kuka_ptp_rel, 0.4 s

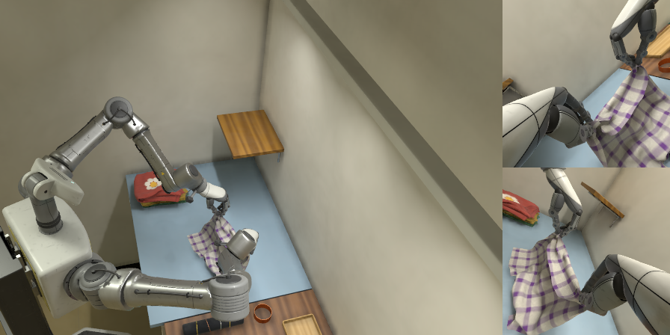R joints 99 76 -121 121 44 -21 64, 628 -237 980, 5 4 -100, 83 56 7, 0, tips 18 49 132, 18 62 135, 5 55 133, -11 54 131. L joints 104 41 -114 110 43 -35 91, 659 -27 981, 5 -4 -100, -84 54 -6, 0, tips 19 -50 132, 24 -63 136, 6 -60 134, -11 -57 131. Torso joints 716. Base. Camera -132 -1042 2435, 50 54 -68, 77 -63 7

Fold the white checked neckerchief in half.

R: PTP_REL {A1 -5.38, A2 -5.73, A3 1.39, A4 -10.23, A5 0.14, A6 4.67, A7 -1.38}
L: PTP_REL {A1 -4.31, A2 -5.10, A3 -0.64, A4 -11.13, A5 0.93, A6 4.75, A7 -3.57}
L: SET_ring({ring_x 0.0, ring_y 1.0, ring_z 0.0})
